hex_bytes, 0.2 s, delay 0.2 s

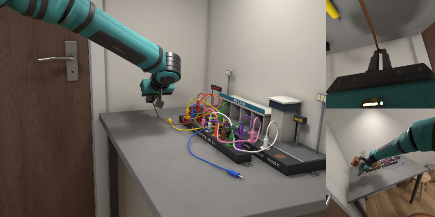R -44 270 1182, -27 62 74, -94 0 -34, 10. Camera 342, 0 25 97, 100 -1 0

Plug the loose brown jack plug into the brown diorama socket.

7D27C659E70BA5269EFFC
